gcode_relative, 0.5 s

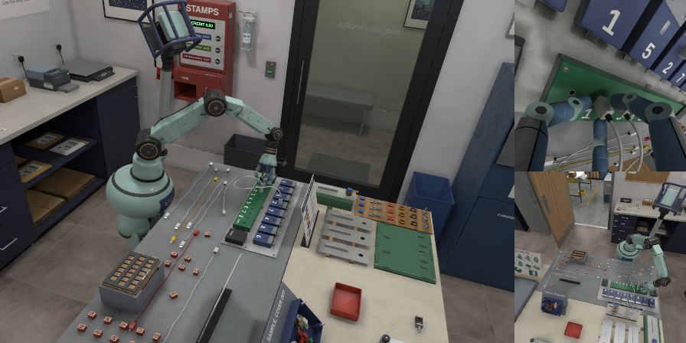R 512 171 941, 0 -47 -88, 0 -88 47, 26, tips 0 -20 146, 19 11 147, -18 11 146. Base. Camera 885 -1425 2023, -21 82 -53, 95 30 8

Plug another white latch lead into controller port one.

G91 G1 X0.2 Y-4.0 Z18.0 A25.2 B0.1 C0.2 S20.9
M100 (thumb) 0.0 4.1 0.0
M100 (index) -4.9 -1.9 0.0
M100 (middle) 3.9 -2.1 -0.1
